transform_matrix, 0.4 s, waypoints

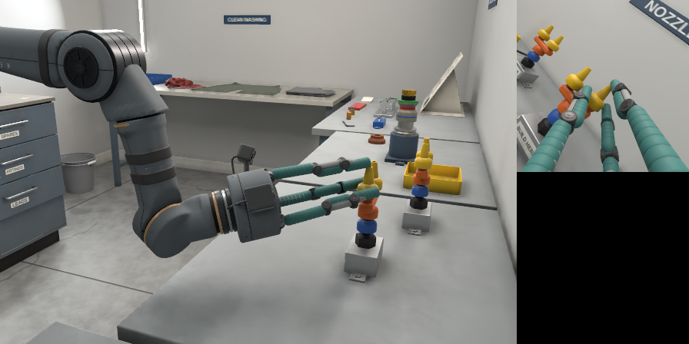R 364 -552 153, 50 -84 18, -10 15 98, 36. Camera -302 -646 369, 89 35 -30, 37 -93 1
matrix: 0.857 -0.102 0.505 0.364 0.515 0.153 -0.843 -0.552 0.008 0.983 0.184 0.153; gripper: 0.036

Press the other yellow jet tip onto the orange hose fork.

matrix: 0.857 -0.079 0.510 0.366 0.516 0.117 -0.849 -0.549 0.008 0.990 0.141 0.133; gripper: 0.000
